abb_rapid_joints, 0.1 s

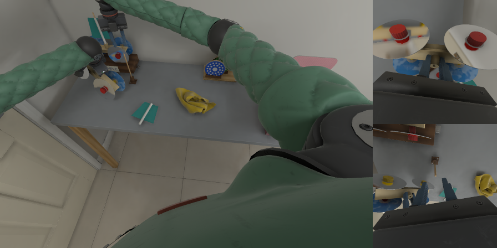R joints 72 22 -66 69 70 -99 -125, 963 -110 252, -4 2 -100, -23 -97 -1, 36. L joints 71 26 -85 91 42 -78 -3, 919 32 175, 52 7 -85, 80 31 51, 20. Torso joints 804. Base. Camera 131 -33 749, 47 -25 -84, -46 -89 1
T_ROB_R: MoveAbsJ [71.9,22.3,-66.2,69.1,69.9,-99.5,-125.1], vmax, fine, tool0;
T_ROB_R: g_MoveTo 36.0;
T_ROB_L: MoveAbsJ [71.4,26.3,-84.6,90.7,42.1,-77.9,-2.5], vmax, fine, tool0;
T_ROB_L: g_MoveTo 20.3;
Set_torso [804.0];
Set_base [0.0,0.0,0.0];

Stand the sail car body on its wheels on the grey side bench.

T_ROB_R: MoveAbsJ [71.7,22.3,-66.3,69.2,69.8,-99.3,-125.1], vmax, fine, tool0;
T_ROB_L: MoveAbsJ [67.5,24.7,-79.9,90.8,42.1,-78.0,10.2], vmax, fine, tool0;
T_ROB_L: g_MoveTo 0.2;
